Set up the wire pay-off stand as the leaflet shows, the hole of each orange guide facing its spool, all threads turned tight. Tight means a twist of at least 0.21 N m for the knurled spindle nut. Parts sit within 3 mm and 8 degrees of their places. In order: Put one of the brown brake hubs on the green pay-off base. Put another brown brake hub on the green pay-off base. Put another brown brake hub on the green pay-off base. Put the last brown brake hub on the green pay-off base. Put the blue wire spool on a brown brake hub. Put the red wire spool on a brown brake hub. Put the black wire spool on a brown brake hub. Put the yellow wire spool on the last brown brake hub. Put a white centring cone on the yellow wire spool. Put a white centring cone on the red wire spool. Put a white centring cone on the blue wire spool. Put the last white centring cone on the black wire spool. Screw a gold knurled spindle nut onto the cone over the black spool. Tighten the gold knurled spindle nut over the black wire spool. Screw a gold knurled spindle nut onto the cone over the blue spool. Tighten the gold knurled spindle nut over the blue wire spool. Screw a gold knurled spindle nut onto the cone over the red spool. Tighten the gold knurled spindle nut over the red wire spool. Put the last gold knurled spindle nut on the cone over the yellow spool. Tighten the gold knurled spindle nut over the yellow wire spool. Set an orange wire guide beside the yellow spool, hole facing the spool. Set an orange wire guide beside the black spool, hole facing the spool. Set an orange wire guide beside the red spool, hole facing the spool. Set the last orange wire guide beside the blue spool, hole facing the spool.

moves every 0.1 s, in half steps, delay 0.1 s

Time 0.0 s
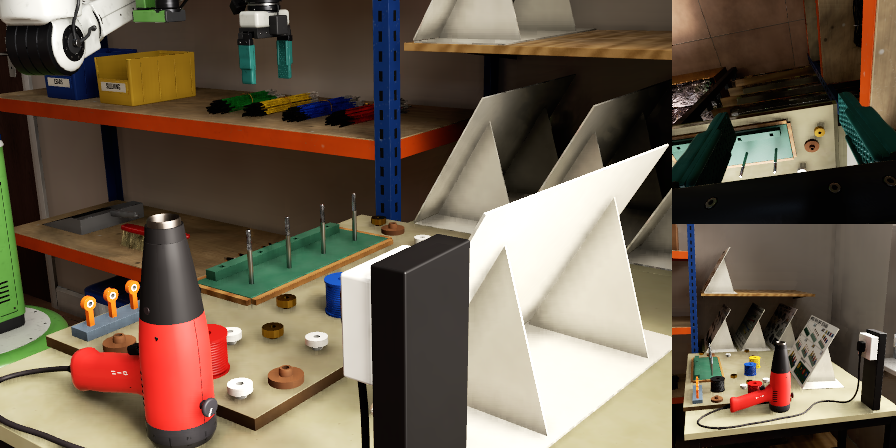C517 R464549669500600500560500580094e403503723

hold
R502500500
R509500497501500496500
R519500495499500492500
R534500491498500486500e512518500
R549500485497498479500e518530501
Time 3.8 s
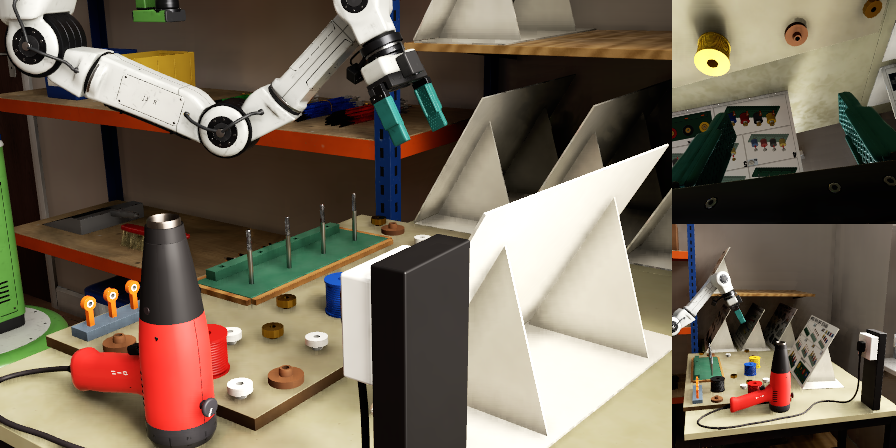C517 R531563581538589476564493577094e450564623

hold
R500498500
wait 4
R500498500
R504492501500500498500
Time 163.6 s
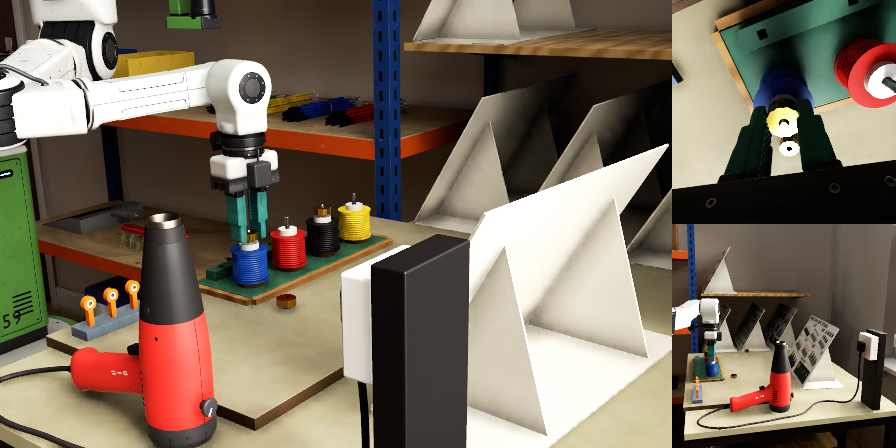C517 R463598562500600500579500561026e383541530

R498500500500616500500e498514502
R498500500500616500500
R498500500500616500500
R498500500500592500500
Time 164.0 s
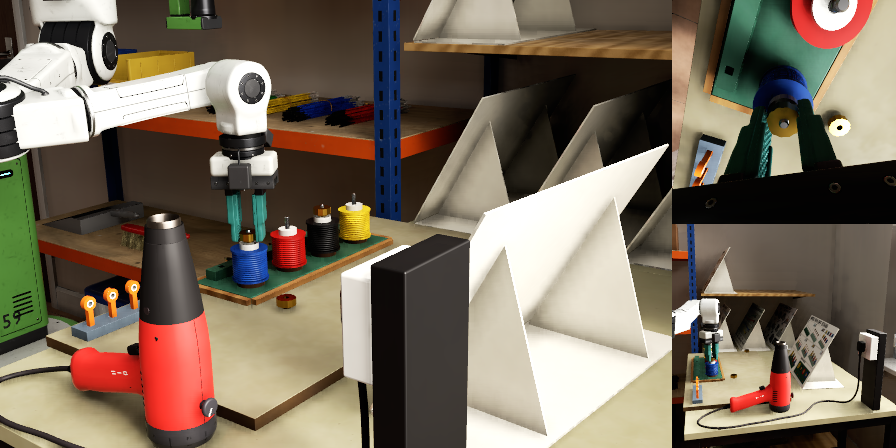C517 R463598562500600500598500481026e383545531

R498500500500546500500
R498500500500514500500
hold
hold
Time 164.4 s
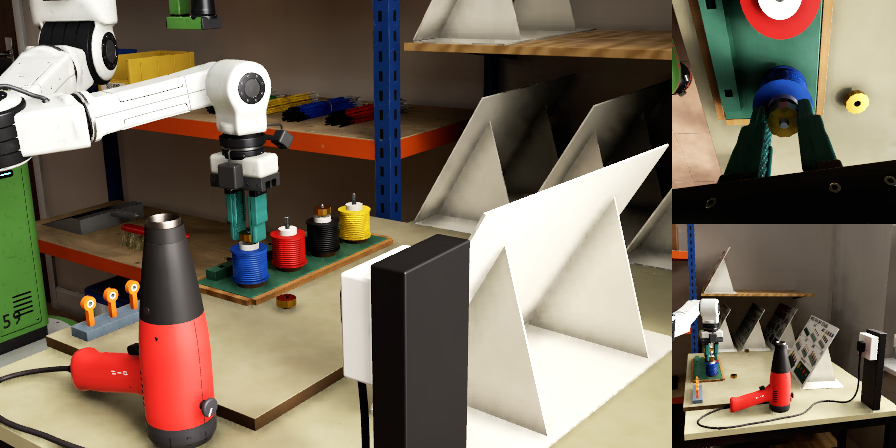C517 R463598562500600500587500451026e383548531

R498500500500498500510
hold
hold
hold
R500500502500492500500
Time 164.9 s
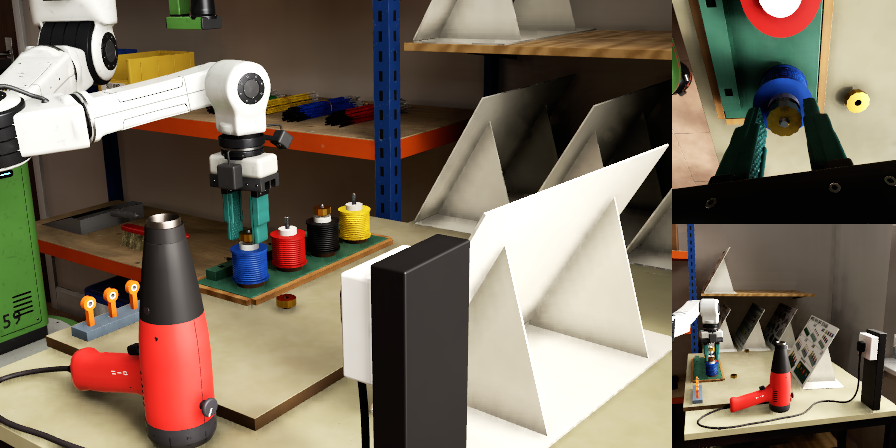C517 R463598561500600500587500451036e383548531

R502500502500452500500e502488498
R500498500500408500500
R500498500500386500500e499476496
R500500500500384500500
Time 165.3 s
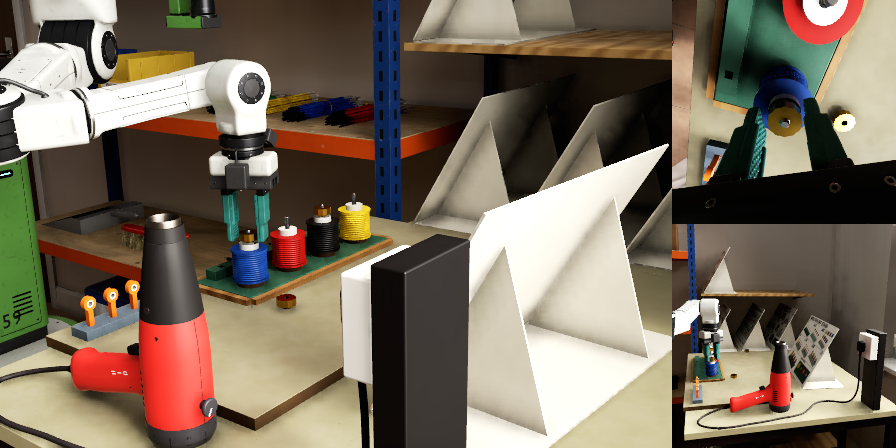C517 R463598562500600500600500494036e383546531

R500500500500382500500
R500500500500382500500e502482498
R500498500500382500500
R500498500500382500500
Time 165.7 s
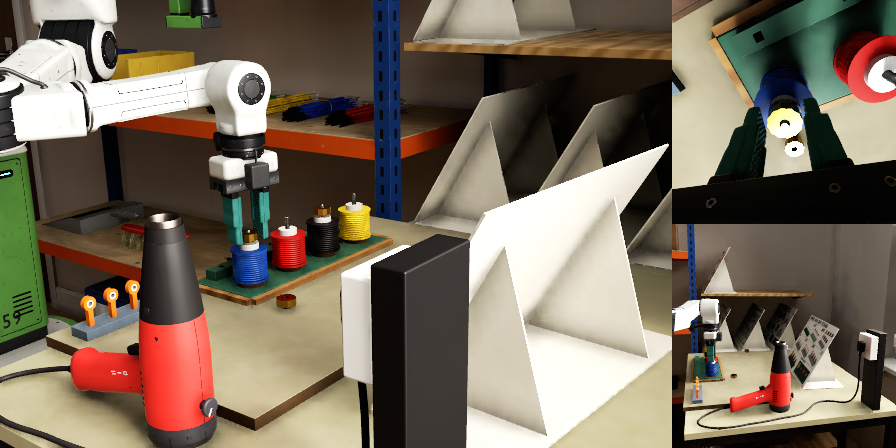C517 R463598562500600500570500571036e383542530

R500500500500382500500e502482498
R500500500500384500500
R500498500500384500500
R500500500500382500500e502482498
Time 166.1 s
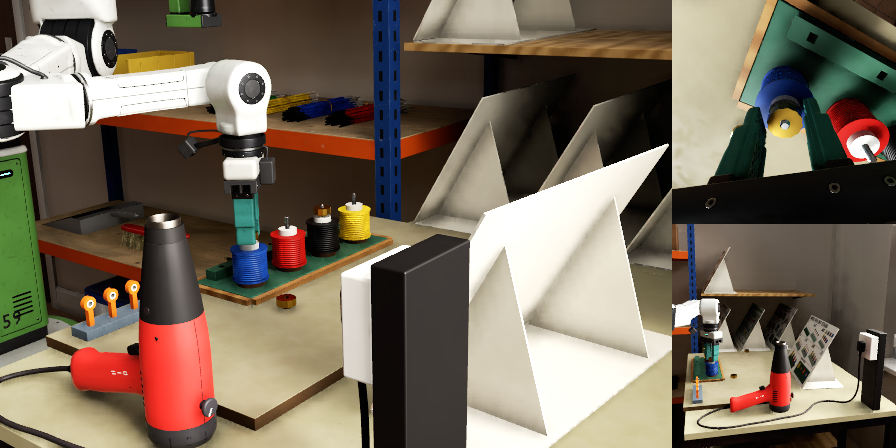C517 R463598562500600500493500600036e383538530

R500500500500382500500
R498498500500382500500
R500498502500382498500e498484500
R500500500500382498500
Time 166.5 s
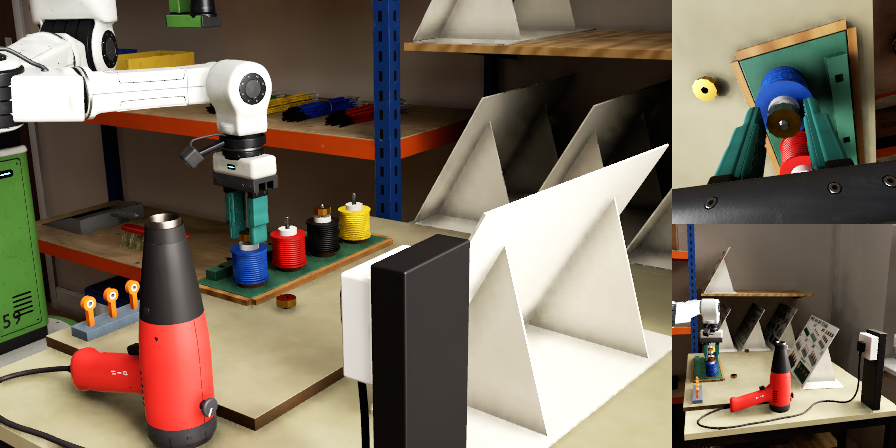C517 R463598562500600500419500559036e383535529

R500500500498382500500
R500500500498384500500
R500498500500384500500e498480498
R498498500500382500500
